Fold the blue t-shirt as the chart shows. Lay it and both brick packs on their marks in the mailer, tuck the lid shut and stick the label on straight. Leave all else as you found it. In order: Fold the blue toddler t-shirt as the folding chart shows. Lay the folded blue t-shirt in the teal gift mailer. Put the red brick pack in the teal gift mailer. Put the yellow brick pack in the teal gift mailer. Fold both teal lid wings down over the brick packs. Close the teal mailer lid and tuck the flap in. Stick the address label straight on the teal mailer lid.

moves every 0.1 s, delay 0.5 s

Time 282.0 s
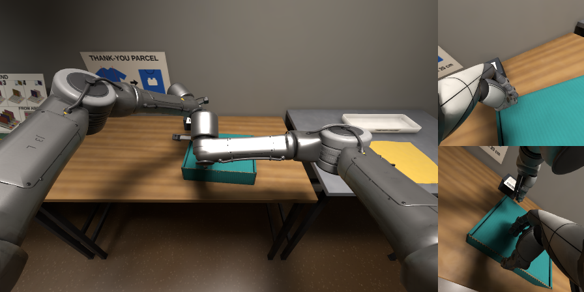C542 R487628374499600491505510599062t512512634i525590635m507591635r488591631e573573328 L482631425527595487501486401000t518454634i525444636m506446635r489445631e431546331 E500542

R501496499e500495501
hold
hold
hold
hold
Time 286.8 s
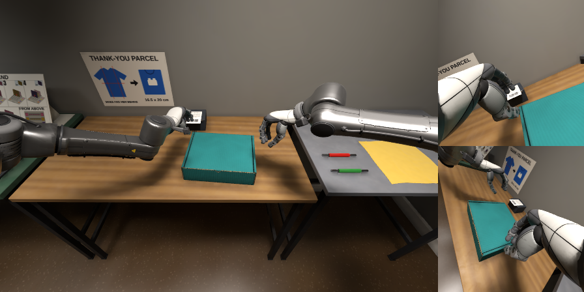C542 R545607373486599495437495577010t517540633i524564635m506567635r489566631e634550297 L468616409527584548500550413045t514480634i525419635m507418635r489418631e386558314 E500542

R507499499500497500500t499492502i500503501 L497501492506500500500t500501500i500499500m500499500r500499500e498508497
R505499498500497500500t499496501m500499501 L497502493504500500500t499504500i500496500m500496500r500496500
R503500498 L498501495503500500500t499506500i500494500m500494500r500494500
Rm500499500 Lt498510500i500490500m500491500r500490500
R500499499 Lt498511500i500489500m500489500r500489500
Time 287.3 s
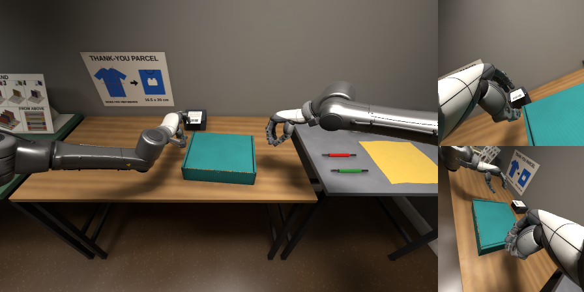C542 R550607373486599494431495572005t517542633i525562635m506564635r489564631e636549294 L465616404526577559500561421052t513483634i525415635m507415635r489415631e382566309 E500542

Lt498511499i500489500m500489500r500489500
Lt499509499i500491500m500491500r500491500
hold
hold
hold
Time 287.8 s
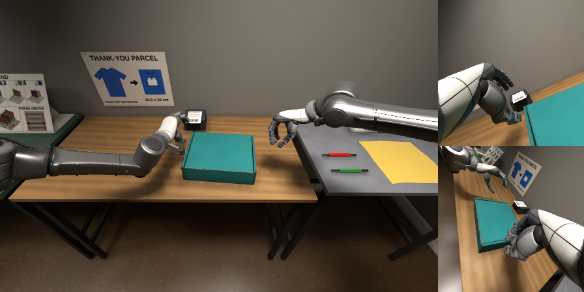C542 R552607373486599493429495571009t516538634i524563635m506563635r489564631e636548294 L465617402526574562500564424073t511493634i525404635m507405635r488404631e381567308 E500542

L499499499
hold
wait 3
Lt500502500i500498500m499498500r500508500
Lt499505500i500495500m500496500r499537491
Lt499507500m500493500r500557467
